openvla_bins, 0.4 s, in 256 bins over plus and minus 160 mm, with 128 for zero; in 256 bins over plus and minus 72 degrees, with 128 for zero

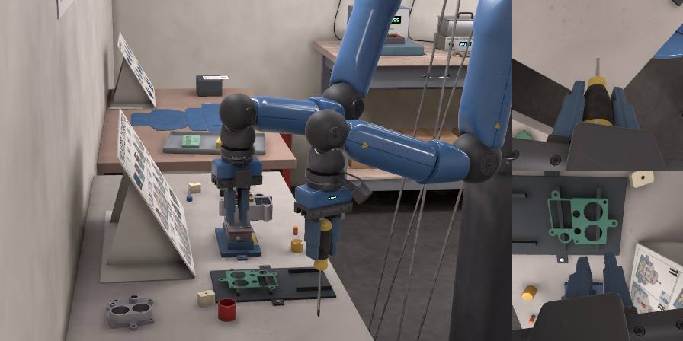R -41 96 1676, -2 95 31, -94 8 -32, 17. L 119 144 1470, -2 95 30, 85 -14 50, 29. Base. Camera 746, 2 -95 -30

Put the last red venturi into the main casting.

128 128 128 128 128 128 45 128 128 128 128 128 128 0 154 177 138
